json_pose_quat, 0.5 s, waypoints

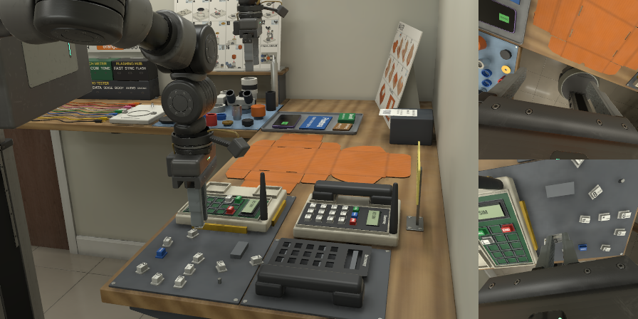R 475 -218 858, 0 1 -100, -5 -100 -1, 15. L 494 395 1030, 0 0 -100, 0 -100 0, 110. Base. Camera 691 -1047 1240, -16 94 -31, 99 15 -5
{"right": {"position": [0.475, -0.218, 0.858], "rotation": [0.003, -1.000, 0.025, -0.001], "gripper": 0.015}, "left": {"position": [0.494, 0.395, 1.030], "rotation": [0.000, -1.000, 0.000, 0.000], "gripper": 0.110}, "base": [0.000, 0.000, 0.000]}

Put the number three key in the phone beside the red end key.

{"right": {"position": [0.493, -0.130, 0.858], "rotation": [0.002, -0.997, 0.072, -0.001], "gripper": 0.012}, "left": {"position": [0.494, 0.396, 1.029]}}
